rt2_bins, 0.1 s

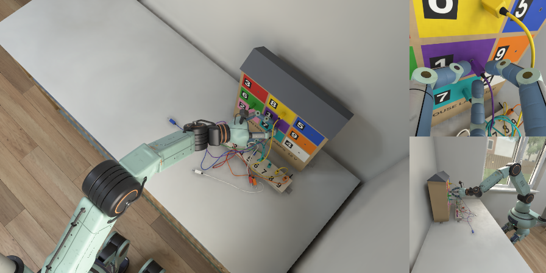R 706 -219 210, 72 -66 -19, -69 -67 -28, 22, tips 0 -19 146, 17 10 147, -17 10 147. Base. Camera 191 -310 1284, 32 21 -92, 58 -81 1

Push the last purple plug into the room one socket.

0 127 127 128 128 124 139 215 128 128 128 128 128 128 128 128 128 128 128 128
